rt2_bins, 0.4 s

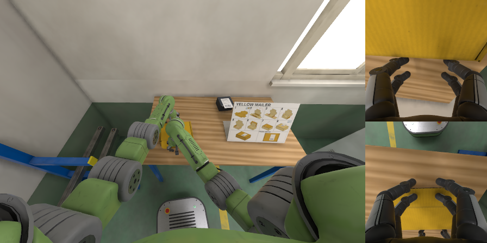R 449 -15 99, 7 0 -100, 2 100 0, 39, tips 18 -28 146, 18 27 146, -18 28 146, -18 -28 146. L 697 4 70, 22 -6 -97, 2 100 -5, 70, tips 19 43 147, 18 -43 146, -18 -43 147, -18 43 147. Base. Head -7 53. Camera 108 -10 821, 60 -7 -80, -12 -99 0

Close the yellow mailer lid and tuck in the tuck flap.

0 128 127 127 128 128 128 176 128 128 128 128 128 128 128 128 128 128 128 128 128 128 128 128 128 128 114 128 128 128 128 128 128 128 128 128 128 128 128 128 128 128 128 128
